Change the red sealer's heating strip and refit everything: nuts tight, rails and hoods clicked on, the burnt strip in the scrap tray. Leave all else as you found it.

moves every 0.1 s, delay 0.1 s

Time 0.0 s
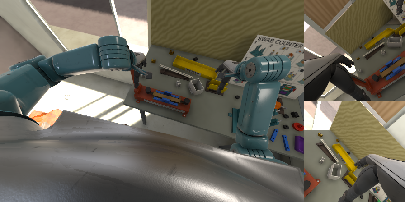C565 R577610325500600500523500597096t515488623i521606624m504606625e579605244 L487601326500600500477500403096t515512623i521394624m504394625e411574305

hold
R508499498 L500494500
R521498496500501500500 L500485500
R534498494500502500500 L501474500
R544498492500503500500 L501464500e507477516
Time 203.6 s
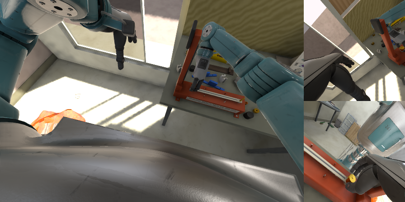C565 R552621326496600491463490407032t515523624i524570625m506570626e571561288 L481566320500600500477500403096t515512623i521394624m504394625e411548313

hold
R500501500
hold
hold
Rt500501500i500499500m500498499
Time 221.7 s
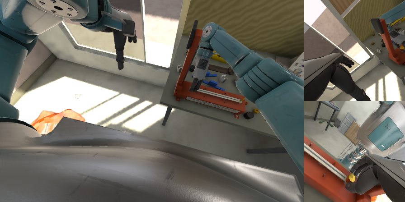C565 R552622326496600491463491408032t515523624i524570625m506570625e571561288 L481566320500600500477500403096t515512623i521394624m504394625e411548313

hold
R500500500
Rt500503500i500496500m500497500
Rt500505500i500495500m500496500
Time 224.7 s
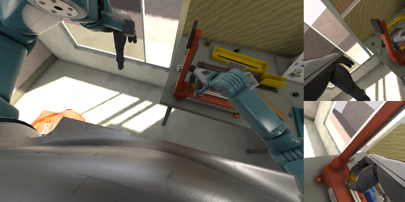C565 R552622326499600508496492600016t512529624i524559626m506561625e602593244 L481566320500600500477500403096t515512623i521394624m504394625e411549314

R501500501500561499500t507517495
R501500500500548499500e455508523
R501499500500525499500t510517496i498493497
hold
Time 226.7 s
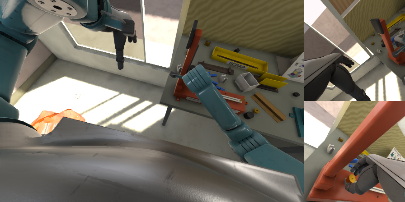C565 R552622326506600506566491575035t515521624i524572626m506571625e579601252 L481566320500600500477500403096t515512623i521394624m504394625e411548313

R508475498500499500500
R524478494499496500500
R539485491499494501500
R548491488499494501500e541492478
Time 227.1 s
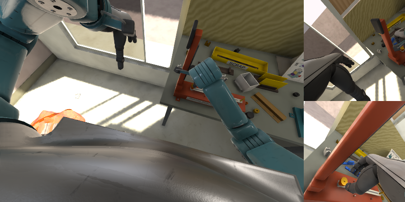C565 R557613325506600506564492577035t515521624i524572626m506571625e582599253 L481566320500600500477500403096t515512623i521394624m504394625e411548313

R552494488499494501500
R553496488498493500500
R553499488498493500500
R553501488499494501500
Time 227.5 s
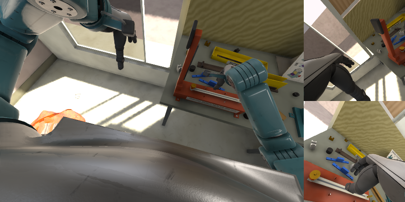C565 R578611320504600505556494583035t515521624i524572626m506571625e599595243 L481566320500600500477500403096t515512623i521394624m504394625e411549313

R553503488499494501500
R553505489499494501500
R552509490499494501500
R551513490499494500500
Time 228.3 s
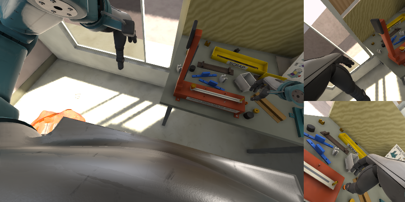C565 R621620312501600502540498592035t515521624i524572626m506571625e619582216 L481566320500600500477500403096t515512623i521394624m504394625e411549313

R508531499499494500500
R502520499499496500500
R500510500499498500500
hold
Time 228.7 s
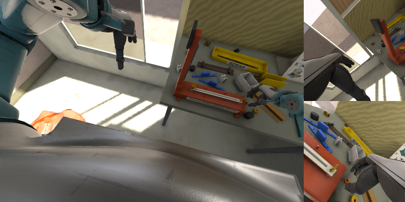C565 R626633311501600500532500595035t515521624i524572626m506571625e619583215 L481566320500600500477500403096t515512623i521394624m504394625e411548313

R500501501
hold
R500500500
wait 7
R501507500t500506500i500494500m500496500
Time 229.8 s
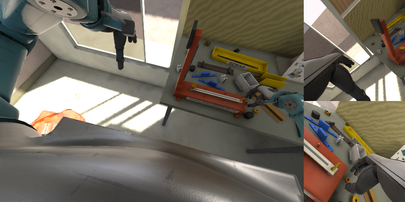C565 R626634311501600499532500595035t515521624i524572626m506571625e618583215 L481566320500600500477500403096t515512623i521394624m504394625e411548313

R502513501501499501500
R501513500i500494500m500496500
R501508500t500505500i500494500m500496500
R500504500t500504500i500494500m500496500
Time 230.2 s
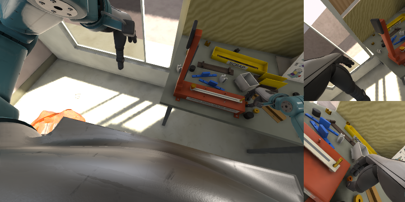C565 R626638311500600500531500595024t515527624i524566626m506567625e617584215 L481566320500600500477500403096t515512623i521394624m504394625e411548313

Rt500504500i500494500m500496500
Rt500505500i500494500m500496500
Rt500505500i500494500m500496501
Rt500506499i500493499m500496500
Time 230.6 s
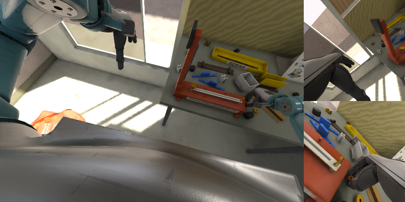C565 R626639311500600500531500595015t515531625i524559626m506563625e617585215 L481566320500600500477500403096t515512623i521394624m504394625e411549313

Rt500504500i500496500m500495500
Rt500501499i499499499m500494499
Rm500495500
Rt500503499i499497499m501500500
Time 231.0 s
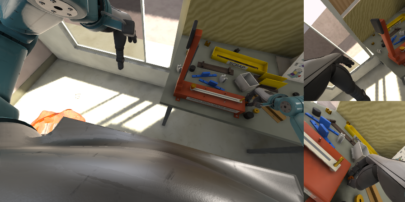C565 R626639311500600500531500595009t515533625i524556626m506557625e617585215 L481566320500600500477500403096t515512623i521394624m504394625e411548313

Rt501507499i499495499m500500499
hold
Rm500499499
R500497500
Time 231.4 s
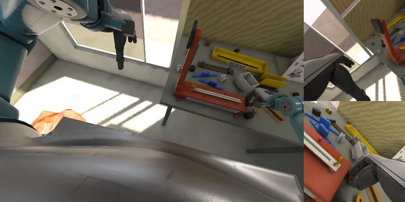C565 R626639311500600500531500595008t515533625i524555626m506558625e617585215 L481566320500600500477500403096t515512623i521394624m504394625e411548313

R500491500
R500478500
R498467500
R493459499e512483500
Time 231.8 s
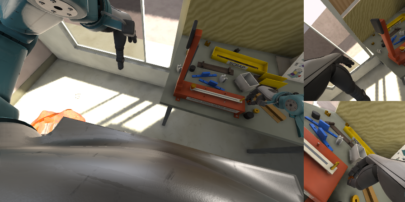C565 R626632311500600500531500595008t515534625i524555626m507558625e618583215 L481566320500600500477500403096t515512623i521394624m504394625e411549313

R488457498e512483500
R477463496
R469473495
R468487495
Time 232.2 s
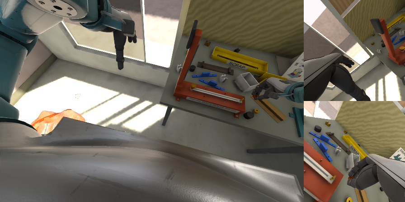C565 R619616310500600501531500595008t515534625i524555626m507558625e623577214 L481566320500600500477500403096t515512623i521394624m504394625e411548313

R472500496
R482507497
R492507499
hold
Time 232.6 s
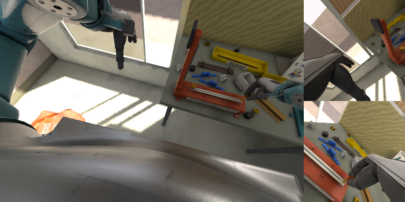C565 R609616308500600500531500595008t515534625i524555626m507558625e621579215 L481566320500600500477500403096t515512623i521394624m504394625e411548313

R500502500
hold
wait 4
R499501500
R499503500
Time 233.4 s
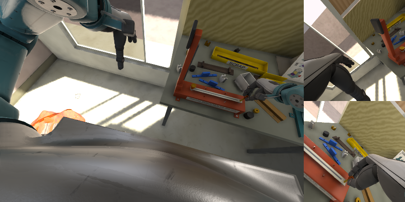C565 R609616308500600500531500595008t515534625i524555626m507558625e621580215 L481566320500600500477500403096t515512623i521394624m504394625e411548313

R499505500
R500506500
R500504500
hold
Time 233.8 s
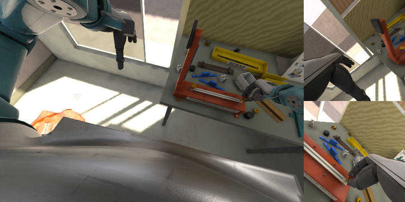C565 R608618308500600500531500595008t515534625i524555626m507558625e620581215 L481566320500600500477500403096t515512623i521394624m504394625e411548314

hold
hold
R500505500
R500510500
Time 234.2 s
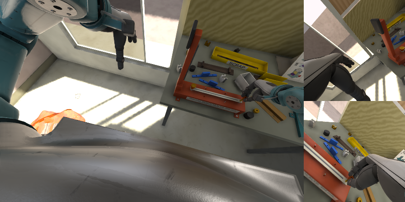C565 R608619308500600500531500595008t515534625i524555626m507558625e620581215 L481566320500600500477500403096t515512623i521394624m504394625e411548313

R500512500
R500511500
R500508500
R500505500
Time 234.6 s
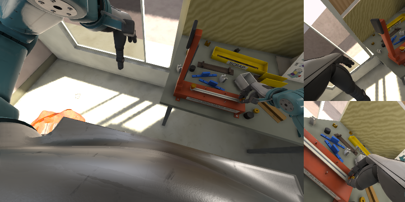C565 R608623308500600500531500595008t515534625i524555626m507558625e619582214 L481566320500600500477500403096t515512623i521394624m504394625e411548314

hold
R500501500
hold
hold
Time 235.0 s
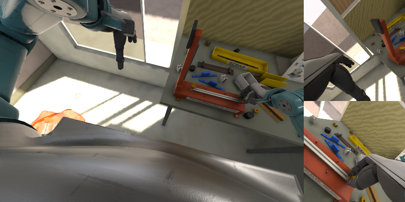C565 R608624308500600500531500595008t515534625i524555626m507558625e619583214 L481566320500600500477500403096t515512623i521394624m504394625e411548314

Rt500503500i500498500m500499500
Rt501500500i500500501m500500501
Rt500499500i500501500m500501500
Rt500498499i500502499m500502499
Rt500498499i500503499m500503499
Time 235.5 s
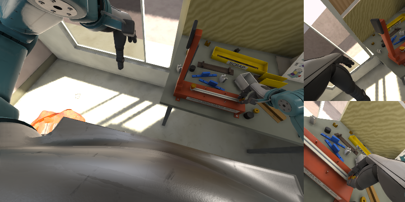C565 R608624308500600500531500595010t515532625i524556627m507558625e619583214 L481566320500600500477500403096t515512623i521394624m504394625e411548313

Rt500497500i500504500m500504500
Rt500493500i499511500m500508501
Rt500488500i500515499m500513500
Rt500491500i500513499m500510500
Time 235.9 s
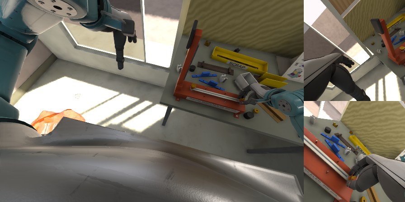C565 R608624308500600500531500595021t515528625i524563626m507565625e619583214 L481566320500600500477500403096t515512623i521394624m504394625e411548313

hold
hold
hold
R500495500
R500486500
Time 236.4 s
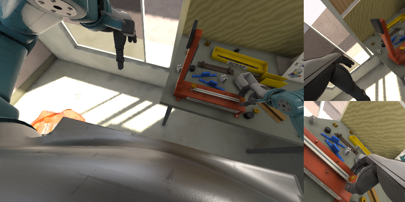C565 R608624308500600500531500595038t514520625i524574625m507573625e619583214 L481566320500600500477500403096t515512623i521394624m504394625e411548313

R500480500
R500478500
R508481498
R523489493
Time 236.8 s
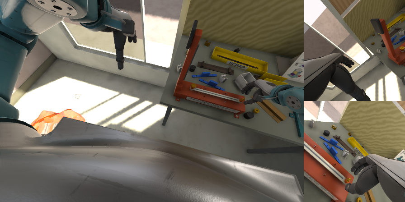C565 R608617308500600500531500595038t514520625i524574625m507573625e620580215 L481566320500600500477500403096t515512623i521394624m504394625e411548313

R535499488
R540507487
R538517488
R533528490
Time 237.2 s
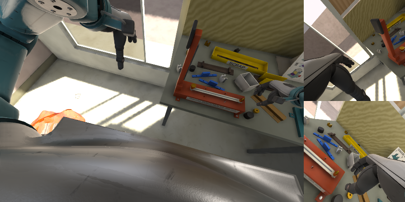C565 R621616304500600500531500595038t515520625i524574625m507573625e625573209 L481566320500600500477500403096t515512623i521394624m504394625e411548314

R526533491
R518532493
R512525496
R507516498
